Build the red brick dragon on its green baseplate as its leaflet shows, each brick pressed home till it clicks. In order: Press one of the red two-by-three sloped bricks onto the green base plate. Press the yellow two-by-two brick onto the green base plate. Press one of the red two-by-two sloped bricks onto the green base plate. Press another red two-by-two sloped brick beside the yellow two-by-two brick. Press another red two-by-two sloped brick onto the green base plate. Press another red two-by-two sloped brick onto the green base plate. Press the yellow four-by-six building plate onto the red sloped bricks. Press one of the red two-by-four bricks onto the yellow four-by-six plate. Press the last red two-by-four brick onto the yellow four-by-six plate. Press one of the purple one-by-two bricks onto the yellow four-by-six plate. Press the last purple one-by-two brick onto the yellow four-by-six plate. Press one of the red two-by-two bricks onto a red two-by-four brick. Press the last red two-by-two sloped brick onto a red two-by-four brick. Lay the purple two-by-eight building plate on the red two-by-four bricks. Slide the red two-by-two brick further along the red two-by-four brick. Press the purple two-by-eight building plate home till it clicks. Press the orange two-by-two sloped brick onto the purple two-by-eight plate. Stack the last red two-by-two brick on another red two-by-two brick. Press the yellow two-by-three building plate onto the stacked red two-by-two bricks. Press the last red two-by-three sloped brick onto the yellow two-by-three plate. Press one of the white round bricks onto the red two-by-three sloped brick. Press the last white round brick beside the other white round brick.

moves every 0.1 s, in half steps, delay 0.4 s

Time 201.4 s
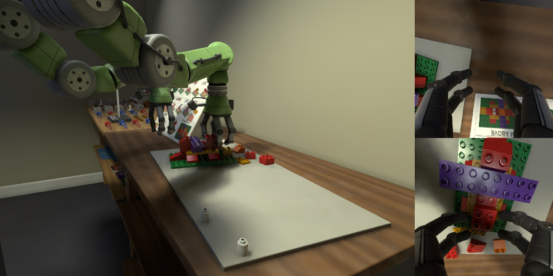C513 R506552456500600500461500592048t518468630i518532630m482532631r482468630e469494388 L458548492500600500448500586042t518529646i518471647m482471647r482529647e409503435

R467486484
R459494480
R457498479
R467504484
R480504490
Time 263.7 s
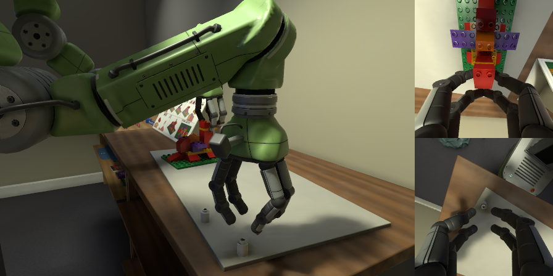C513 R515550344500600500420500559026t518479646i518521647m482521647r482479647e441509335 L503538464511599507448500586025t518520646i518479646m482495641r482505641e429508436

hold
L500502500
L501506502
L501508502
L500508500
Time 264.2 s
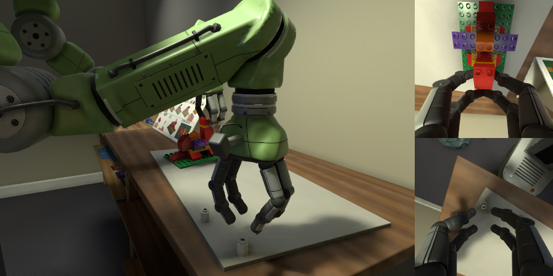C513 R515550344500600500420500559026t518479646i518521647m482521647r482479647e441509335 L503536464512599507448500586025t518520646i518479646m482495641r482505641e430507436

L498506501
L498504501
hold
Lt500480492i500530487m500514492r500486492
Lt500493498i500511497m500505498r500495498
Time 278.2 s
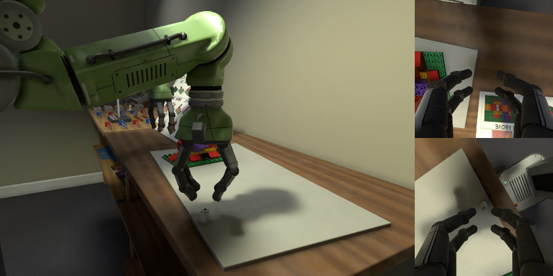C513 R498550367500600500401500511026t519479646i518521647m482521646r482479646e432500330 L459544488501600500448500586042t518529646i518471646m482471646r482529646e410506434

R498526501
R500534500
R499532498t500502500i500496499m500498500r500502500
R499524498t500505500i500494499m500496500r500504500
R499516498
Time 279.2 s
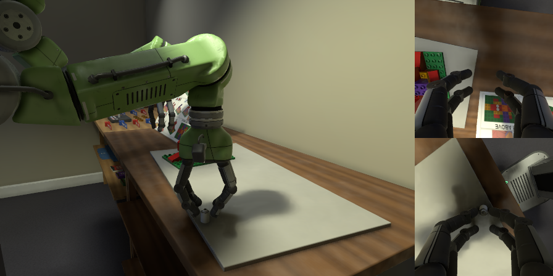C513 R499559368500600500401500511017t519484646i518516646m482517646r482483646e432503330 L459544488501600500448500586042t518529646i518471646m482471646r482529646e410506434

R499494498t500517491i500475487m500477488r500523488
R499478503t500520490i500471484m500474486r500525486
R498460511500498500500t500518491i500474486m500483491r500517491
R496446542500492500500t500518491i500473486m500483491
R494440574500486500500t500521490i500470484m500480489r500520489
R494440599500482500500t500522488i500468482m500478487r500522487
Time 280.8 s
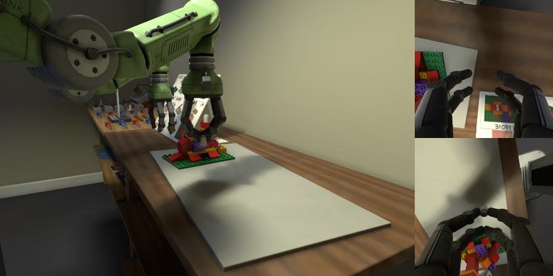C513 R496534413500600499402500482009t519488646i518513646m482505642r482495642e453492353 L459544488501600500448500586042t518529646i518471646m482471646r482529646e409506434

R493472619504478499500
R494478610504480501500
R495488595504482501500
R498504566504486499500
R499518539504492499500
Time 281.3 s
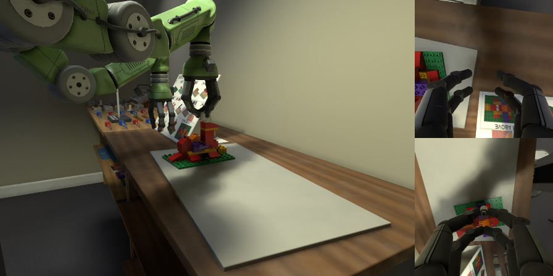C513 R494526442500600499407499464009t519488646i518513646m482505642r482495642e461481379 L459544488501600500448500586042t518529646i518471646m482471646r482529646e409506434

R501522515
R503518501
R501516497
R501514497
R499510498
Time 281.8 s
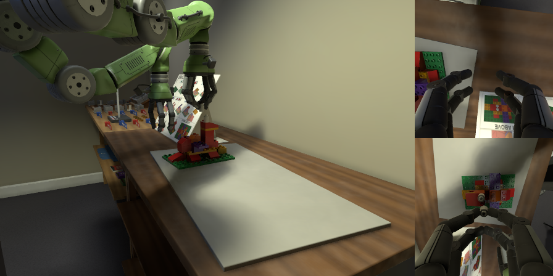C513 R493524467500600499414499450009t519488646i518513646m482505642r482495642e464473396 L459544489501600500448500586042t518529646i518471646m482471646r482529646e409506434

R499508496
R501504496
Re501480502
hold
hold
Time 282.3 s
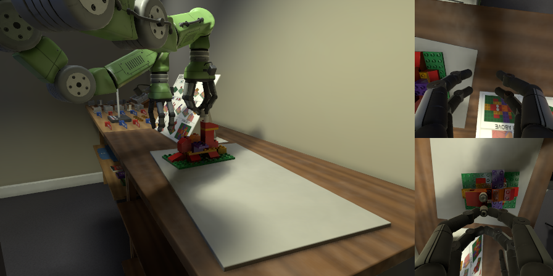C513 R493528467500600500414500450009t519488646i518513646m482505642r482495642e464475396 L459544488501600500448500586042t518529646i518471646m482471646r482529646e409506434

hold
hold
hold
hold
hold
R499498496
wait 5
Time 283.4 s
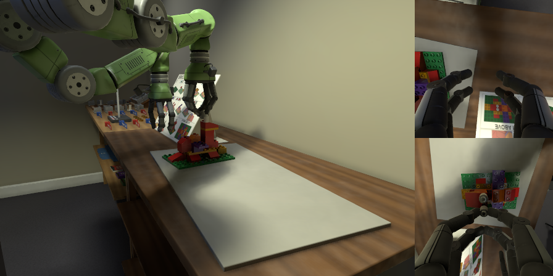C513 R493529467500600500414500450009t519488646i518513646m482505642r482495642e464475396 L459544488501600500448500586042t518529646i518471646m482471646r482529646e409506434

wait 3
R503498490
R506498487
R505500490
R500502494
R499504496
hold
R497502499
R497504499
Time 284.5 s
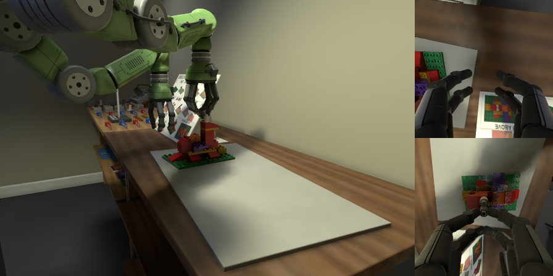C513 R494529466500600500414500450009t519488646i518513646m482505642r482495642e464475395 L459544488501600500448500586042t518529646i518471646m482471646r482529646e409506434

R499506496
R499508496
R498512494
R498516494
R497520492
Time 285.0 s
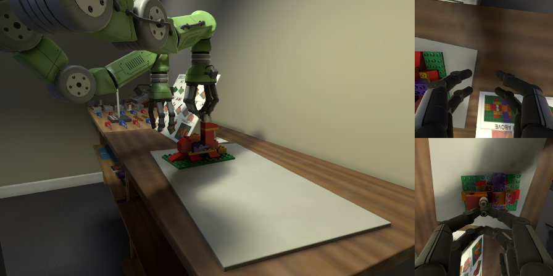C513 R494530466500600500414500450009t519488646i518513646m482505642r482495642e464476395 L459544488501600500448500586042t518529646i518471646m482471646r482529646e409506434

R497526492
R497526492
R497522492
R498516494
R498508494
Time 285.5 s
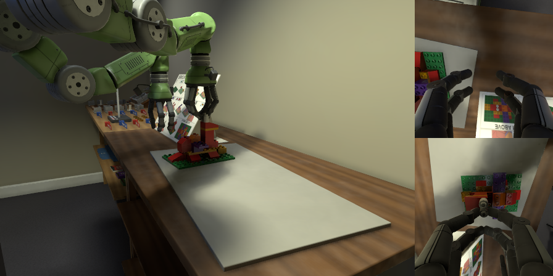C513 R494531466501600501414501450009t519488646i518513645m482505642r482495642e464477394 L458544488501600500448500586042t518529646i518471646m482471646r482529646e409506434

R499504496
R499500496
R499500496
hold
R499500496
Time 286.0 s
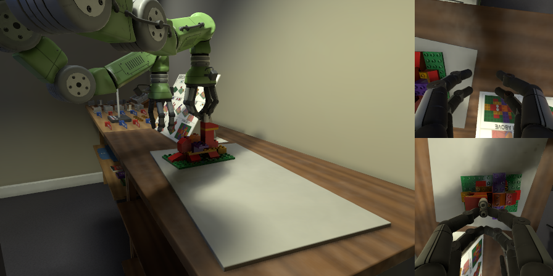C513 R494531466501600500414501450009t519488646i518513645m482505642r482495642e464477394 L459544488501600500448500586042t518529646i518471646m482471646r482529646e410506434

hold
Rt500518491i500475487m500483490r500518490
R499498496t500506497i500491496m500494497r500506497
R499496496t500499500i500501500m500501500r500499500
Rt500499500i500501500m500501500r500499500
R499496498t500499500i500502500m500501500r500499500
R499496498t500498500i500502500m500502500r500498500
R499492498t500496500i500504500m500506501r500495501
R498476494t500496500i500505501m500509502r500492502
R495460487t500498500i500503501m500508503r500492503
R484458455t500494500i500507501m500512502r500488503
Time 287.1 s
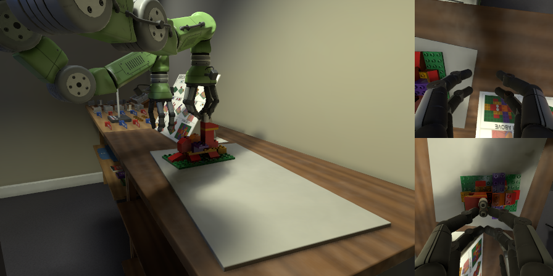C513 R494531465500600500414500450014t519485647i518515646m482507643r482492643e464477394 L459544488501600500448500586042t518529646i518471646m482471646r482529646e409506434

R471468417t500489500i500512500m500515501r500485502
R462484392t500484500i500517500m500519501r500481501
R458498385t500486500i500514500m500516501r500484500
R461514393
R468522409
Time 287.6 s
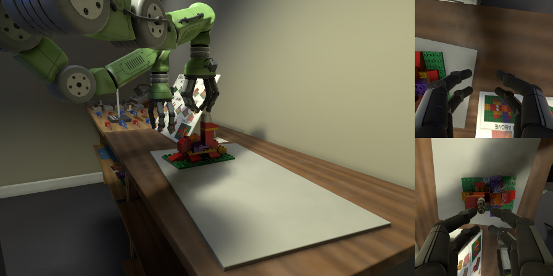C513 R493525464500600501414500450022t519481647i518519646m482515645r482485645e463476391 L459544488501600500448500586042t518529646i518471646m482471646r482529646e409506434

R477530434
R485530457r500499500
R492522477
R497508491
hold
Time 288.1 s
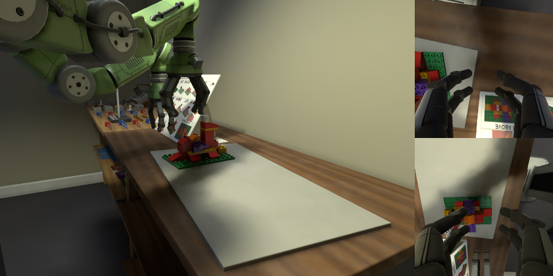C513 R483524436500600502414501450058t519463647i518537647m482537647r482463646e454484367 L459544488501600500448500586042t518529646i518471646m482471646r482529646e409506434

hold
hold
hold
hold
Rm500501500
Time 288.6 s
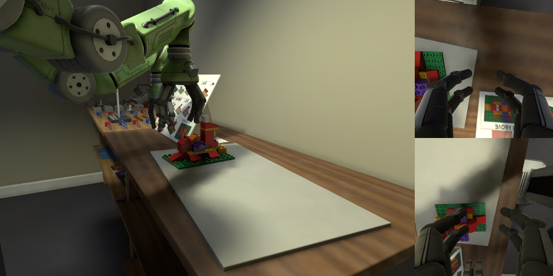C513 R481528431500600501414500450059t519462647i518537647m482537647r482463646e452487362 L459544488501600500448500586042t518529646i518471646m482471646r482529646e409506434

hold
hold
hold
hold
hold
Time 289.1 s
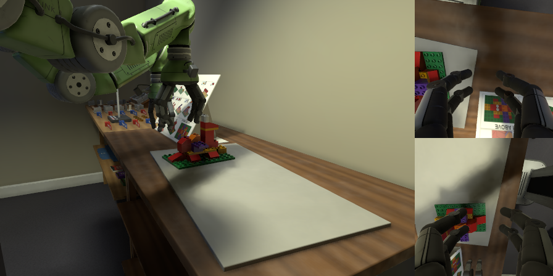C513 R481528430500600500414500450059t519462647i518537647m482537647r482463646e452487362 L459544488501600500448500586042t518529646i518471646m482471646r482529646e409506434

done
